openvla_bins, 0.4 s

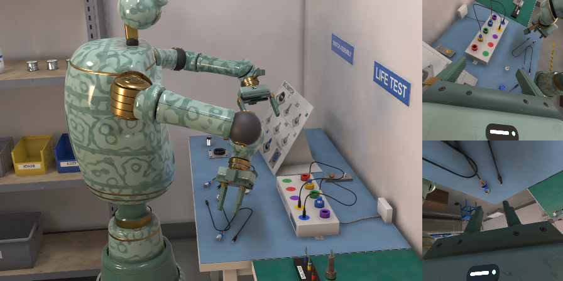R 52 207 1715, -25 94 -23, 88 13 -45, 44. L 186 -93 2053, 28 84 -46, -94 15 -29, 110. Base. Camera 898, -4 -93 -35

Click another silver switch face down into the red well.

113 160 135 98 106 134 102 128 128 128 128 128 128 255 128 128 128
